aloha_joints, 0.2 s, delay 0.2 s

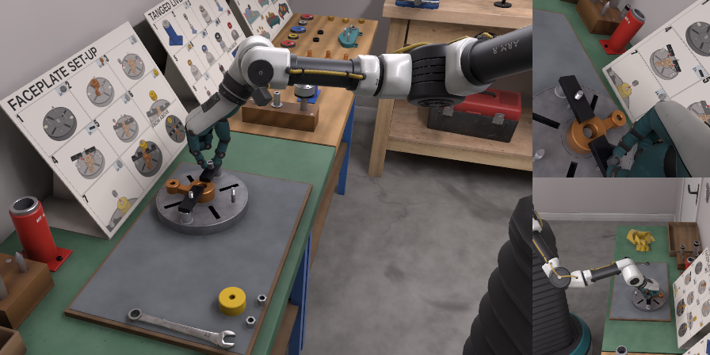R joints 12 53 81 60 -61 -14, 476 -548 90, -1 0 -100, 100 9 -1, 1, tips 15 35 124, 16 58 126, 6 44 70, -10 40 62, -21 40 56. Torso joints 428. Base. Camera 520 268 633, -15 -80 -58, -98 19 0
[0.217, 0.922, 1.412, 1.045, -1.064, -0.251, 0.01, 0.015, 0.035, 0.124, 0.016, 0.058, 0.126, 0.006, 0.044, 0.070, -0.010, 0.040, 0.062, -0.021, 0.040, 0.056, 0.428, 0.000, 0.000, 0.000]

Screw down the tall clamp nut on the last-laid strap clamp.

[0.187, 0.753, 1.540, 0.364, -1.208, 0.650, 0.00, 0.016, 0.047, 0.120, 0.019, 0.043, 0.120, 0.006, 0.044, 0.065, -0.010, 0.040, 0.058, -0.021, 0.040, 0.054, 0.428, 0.000, 0.000, 0.000]
